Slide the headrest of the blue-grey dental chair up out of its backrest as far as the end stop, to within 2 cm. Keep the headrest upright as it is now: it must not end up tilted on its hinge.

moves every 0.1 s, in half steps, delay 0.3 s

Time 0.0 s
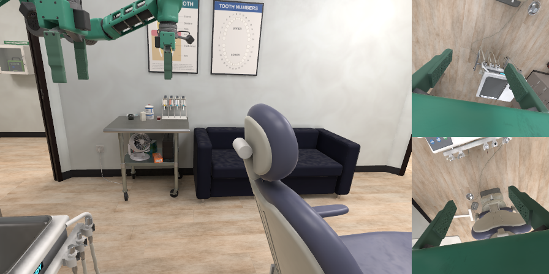C518 R428512377500600500490500599104e339480388 L467514464500600500510500401104e379473490

hold
B504499500
B515495500
B530490500
B544486501
B553483501
B557482501
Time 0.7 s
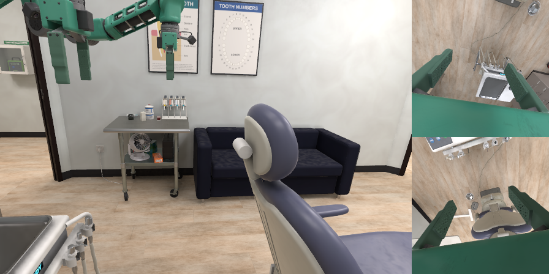C518 R433512376500600500490500599104e345480386 L473514463500600500510500401104e385473488

B555483501
B549485501
B537488500
B522492500
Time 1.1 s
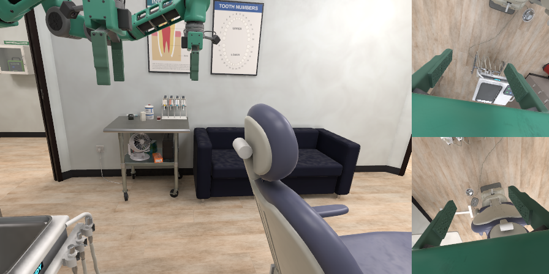C518 R457512372500600500489500599104e369480382 L496514458500600500511500401104e408473484

hold
hold
hold
hold
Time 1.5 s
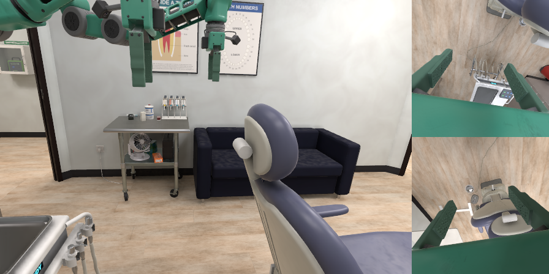C518 R469512369500600500489500599104e380480379 L508513456500600500511500401104e420473481

hold
hold
R506510501489490499465
R512520502477478497500
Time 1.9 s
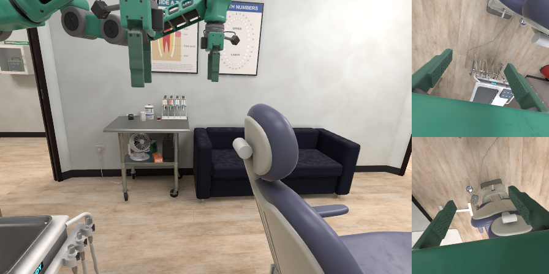C518 R468512369500600500489500599104e380480379 L507514456500600500511500401104e419473481

R518532505465466497500
R524534506460460495500
R529540506453456495500
R532540508447452493500
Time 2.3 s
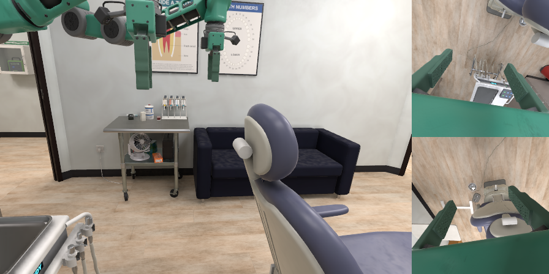C518 R470515370502599487477513596101e379482380 L507514456500600500511500401104e419473481

R536544510443446493500e481536497 Le500498500
R539546512440442493500
R544548514436438493500
R547544518432436491500
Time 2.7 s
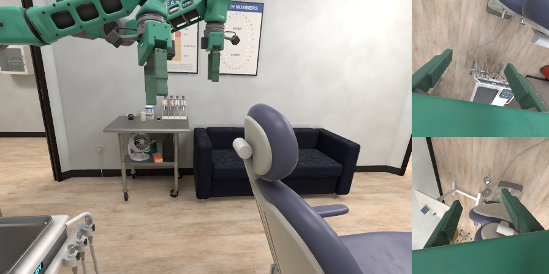C518 R477523371515589456449545574069e377488379 L507513456500600500511500401104e419473481

R547546522432434491500
R550548526429432492500
R552548530429430492500
R552548534428430491500
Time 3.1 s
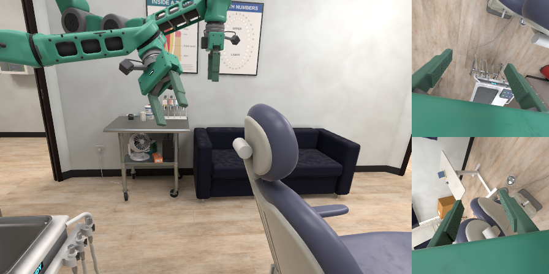C518 R486532375543562434431569520069e372493377 L507514456500600500511500401104e419473481

R548548539430432491500
R545548539432432491500
R543548543434434492500
R538550543436438493500e499514506
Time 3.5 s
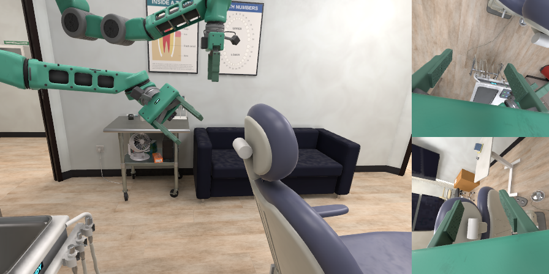C518 R496541381575527440440567455069e369498375 L507514456500600500511500401104e419473481

R534548543438442492500
R531546539444446495500
R527544535450450496500
R523538533454456496500
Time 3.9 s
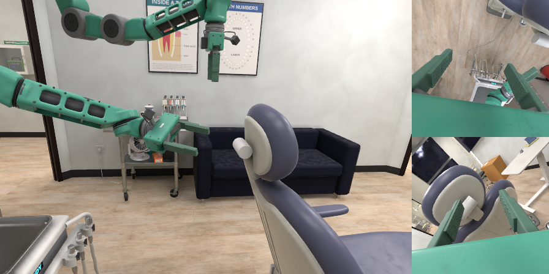C518 R504551390595502470472539412069e369501375 L507513456500600500511500401104e419472481

R518534525462462496500
R514530521468470497500
R508518511480480499500
hold
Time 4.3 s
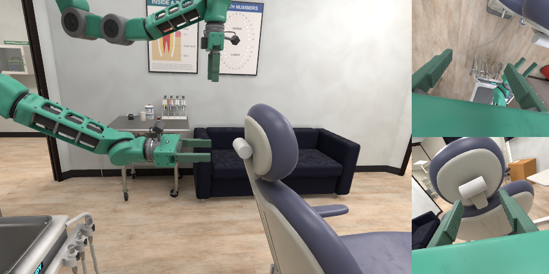C518 R508558397600495501502508400069e371505378 L507514456500600500511500401104e419472481

R500500500
hold
hold
R529510501501502498500
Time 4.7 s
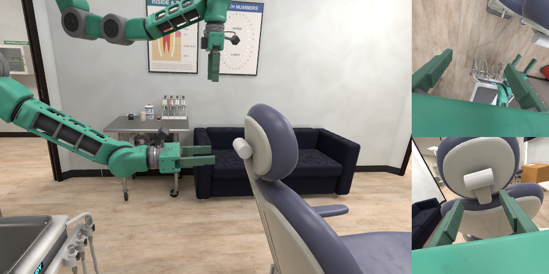C518 R509561398599495510510500401069e373506379 L507514456500600500511500401104e419472481

R558522506
R586520509501502498500
R590514509
R580506506
R567500506499502502500
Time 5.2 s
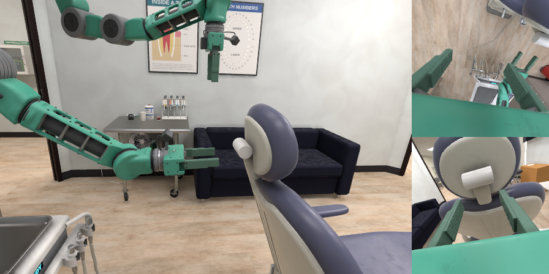C518 R517563399599494510510500400069e385507381 L507514456500600500511500401104e419472481

R548500503
R532500503501500503460
R520500501501500503460
R511500501500500500460
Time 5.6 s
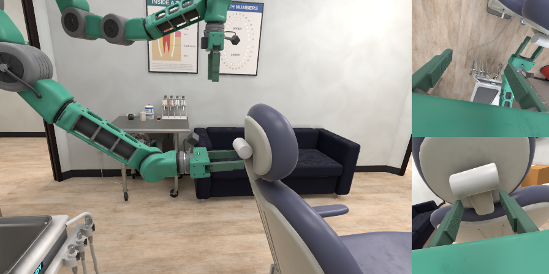C518 R532564400599494508509500400069e400505383 L507513456500600500511500401104e419472481

R504502500500500500500
R502500501500500500460
R500500500500500500460
R500500500500500500460
